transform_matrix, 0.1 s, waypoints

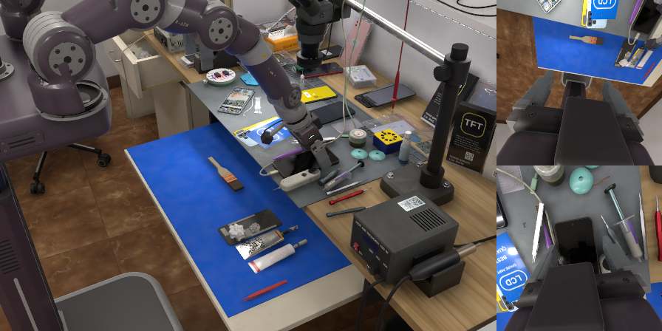R 623 -178 29, 43 -2 -90, -4 -100 0, 86. L 411 48 263, 0 0 -100, 0 -100 0, 94. Camera -45 -1130 854, 36 72 -60, 89 -46 -3
right matrix: 0.903 -0.042 0.427 0.623 -0.040 -0.999 -0.015 -0.178 0.427 -0.003 -0.904 0.029; gripper: 0.086
left matrix: 1.000 0.000 -0.002 0.411 0.000 -1.000 0.001 0.048 -0.002 -0.001 -1.000 0.263; gripper: 0.094

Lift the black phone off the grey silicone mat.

right matrix: 0.906 -0.042 0.422 0.623 -0.037 -0.999 -0.019 -0.178 0.422 0.002 -0.907 0.025
left matrix: 1.000 0.000 -0.001 0.411 0.000 -1.000 0.001 0.048 -0.001 -0.001 -1.000 0.262
